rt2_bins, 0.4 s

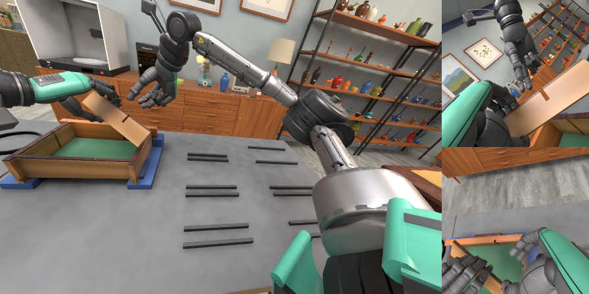R 640 -191 212, 19 70 -69, 56 -65 -51, 40, tips 15 20 124, 23 74 125, 6 75 125, -10 40 66, -21 39 60. L 667 -119 179, 32 -60 -73, -9 75 -65, 44, tips 15 -16 124, 20 -75 125, 4 -75 125, -12 -74 122, -28 -71 110. Base. Head -42 21. Camera 185 -63 363, 57 -63 -53, -65 -74 17

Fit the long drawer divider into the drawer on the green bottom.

0 161 163 127 140 120 102 149 128 128 128 128 128 128 128 128 128 128 128 128 128 128 128 169 159 129 88 124 158 179 128 128 128 128 128 128 128 128 128 128 128 128 128 128 128 128 128 128 128 128
